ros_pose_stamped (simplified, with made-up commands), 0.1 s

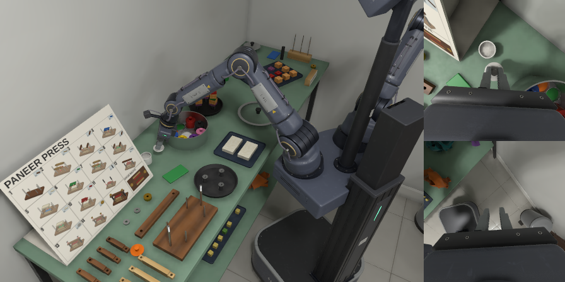R 245 -539 97, 21 -2 -98, -13 -99 0, 22. L 453 584 78, 18 31 -93, 85 -52 0, 13. Base. Camera -591 977 1067, 64 -40 -66, -52 -85 1
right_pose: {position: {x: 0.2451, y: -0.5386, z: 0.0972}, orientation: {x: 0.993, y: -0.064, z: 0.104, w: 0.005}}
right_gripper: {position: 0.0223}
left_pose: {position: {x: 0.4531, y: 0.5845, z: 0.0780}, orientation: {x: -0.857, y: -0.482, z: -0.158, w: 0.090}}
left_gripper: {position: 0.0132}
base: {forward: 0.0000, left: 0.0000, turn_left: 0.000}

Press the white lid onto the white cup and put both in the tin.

right_pose: {position: {x: 0.2454, y: -0.5383, z: 0.0973}, orientation: {x: 0.993, y: -0.064, z: 0.104, w: 0.005}}
left_pose: {position: {x: 0.4590, y: 0.6192, z: 0.0913}, orientation: {x: -0.857, y: -0.482, z: -0.159, w: 0.090}}
left_gripper: {position: 0.0000}
